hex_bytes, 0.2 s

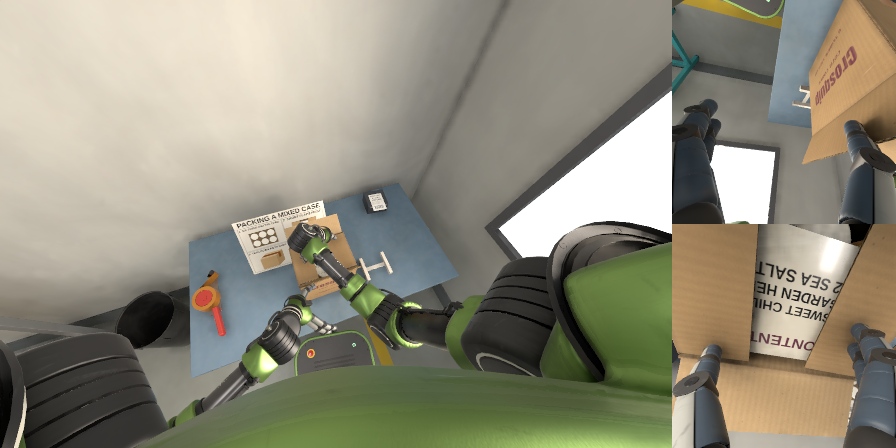R -67 839 391, -9 99 12, -79 0 -61, 126, tips 0 -79 144, 12 78 144, -12 78 144. L -49 787 150, 51 83 23, -44 3 90, 126, tips 0 77 144, 12 -78 144, -12 -78 145. Base. Camera 1113, 0 86 52, 100 0 0

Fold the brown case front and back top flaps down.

8017FE8068008008000008008057EF8008008008008008007B39577DA84B8067CD000800800800800800800800800800800800800
